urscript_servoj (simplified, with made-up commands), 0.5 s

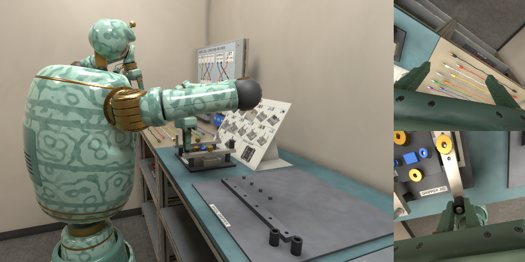R joints 111 40 -95 133 -116 104 80, 362 -131 100, 0 0 -100, -34 -94 0, 19. L joints 155 70 -107 128 157 -123 101, 378 299 273, 21 0 -98, -1 100 0, 110. Torso joints 254. Base. Camera -214 -864 388, 63 74 -24, 76 -65 0
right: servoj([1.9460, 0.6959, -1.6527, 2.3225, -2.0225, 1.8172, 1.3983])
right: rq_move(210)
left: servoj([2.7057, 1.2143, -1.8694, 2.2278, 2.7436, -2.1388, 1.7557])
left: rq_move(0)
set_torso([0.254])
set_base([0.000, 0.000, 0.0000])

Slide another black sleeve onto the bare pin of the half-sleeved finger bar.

right: servoj([1.9324, 0.6952, -1.6623, 2.3217, -2.0380, 1.8087, 1.4028])
right: rq_move(255)
set_base([0.000, 0.000, 0.0003])
